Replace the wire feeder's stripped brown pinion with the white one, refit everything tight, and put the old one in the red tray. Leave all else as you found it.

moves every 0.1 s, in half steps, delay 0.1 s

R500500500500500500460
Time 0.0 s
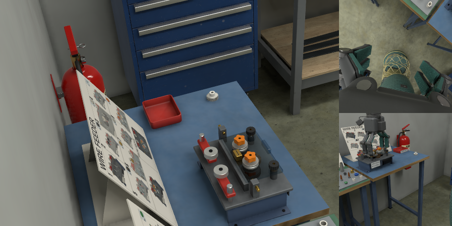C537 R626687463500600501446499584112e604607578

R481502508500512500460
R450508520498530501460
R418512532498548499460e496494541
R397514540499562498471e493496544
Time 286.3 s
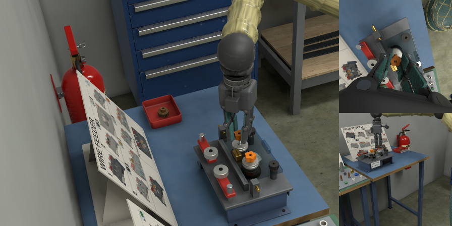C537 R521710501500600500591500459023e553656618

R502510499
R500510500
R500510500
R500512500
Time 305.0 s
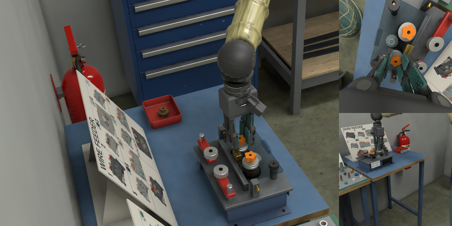C537 R521715502500600500404500473024e566636612

R499498496500614500500
R499498496500614500500e539456465
R499498496500614500500
R499498496500618500500
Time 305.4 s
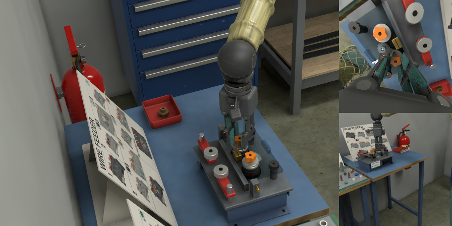C537 R521715502500600500416500555024e574627606

R497498497500620500500e552456453
R498498499501620502500
R498498499501618502500e556460443
R498498499502620501500
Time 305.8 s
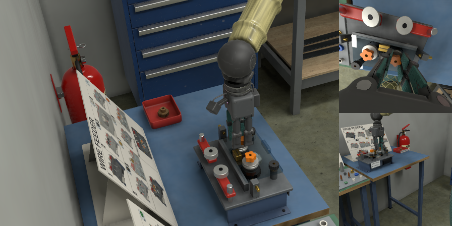C537 R521715502501600500490500599024e585617596

R498498499502620499500e560468431
R498498499502620501500
R500498500502604501500e555478435
R500500500500460500500
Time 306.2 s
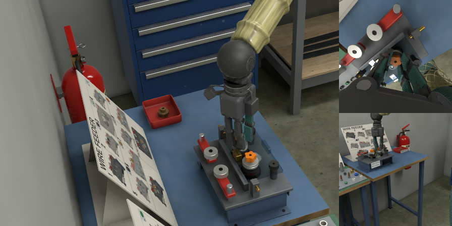C537 R521715502501600500570499571024e597610582

hold
hold
hold
hold
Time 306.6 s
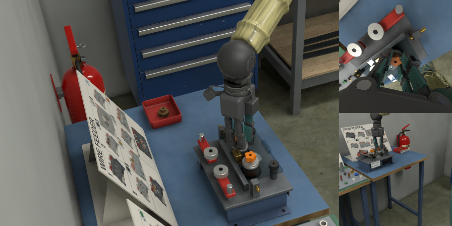C537 R521715502501600500558499582023e595611584

R502500499498498501513
hold
R500500500501498502500
hold
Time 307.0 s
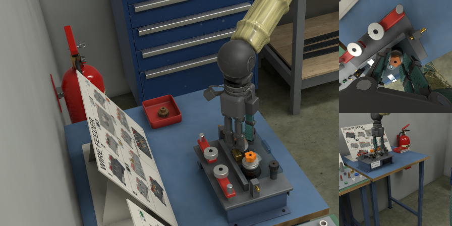C537 R521715502501600499558500582037e595611585

R501500498
hold
hold
hold
R500476500
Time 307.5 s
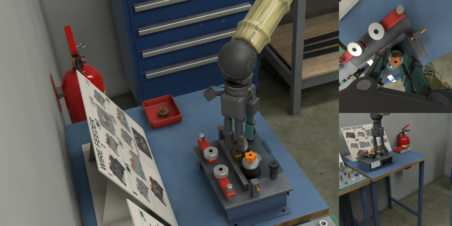C537 R521715502500600500557500582036e595611585

R502448501500500500540
R511426507500500500540e522482525
R521418514500500500540
R541436531500500500540
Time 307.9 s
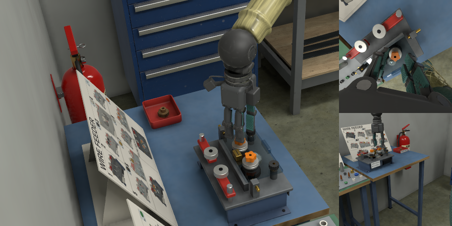C537 R522706502500600500557500582052e598609587

R562456544500500500536
R574472550e555464563
R577480554
R575486554
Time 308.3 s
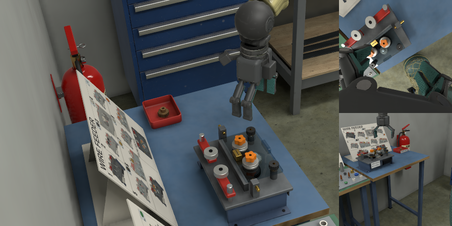C537 R534695511499600499557501582112e609601598

R572486551
R547490531
hold
hold
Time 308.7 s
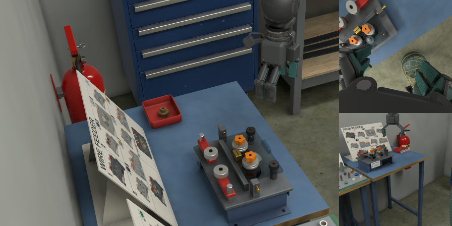C537 R548692521499600499557501582112e621596608

hold
hold
hold
hold
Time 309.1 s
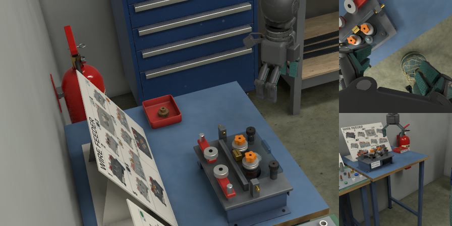C537 R547693521500600500557500582112e620596608

hold
hold
hold
hold
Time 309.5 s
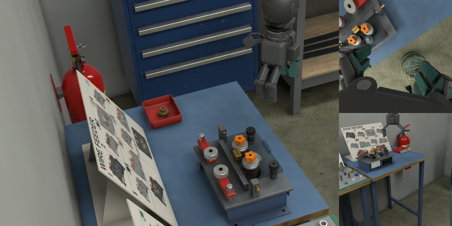C537 R547693521500600500557500582112e620596608

hold
hold
hold
hold
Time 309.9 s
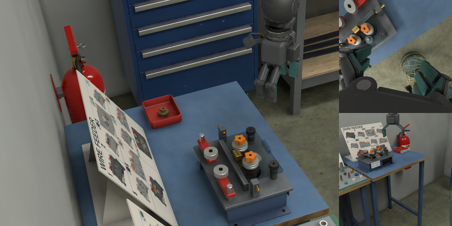C537 R547693521500600500557500582112e620596608

hold
hold
hold
hold
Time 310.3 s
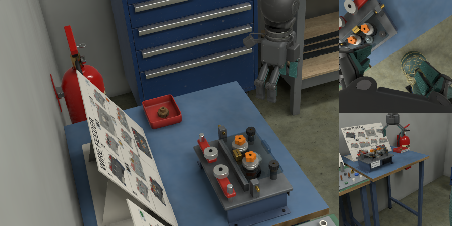C537 R547693521500600500557500582112e620596608

done
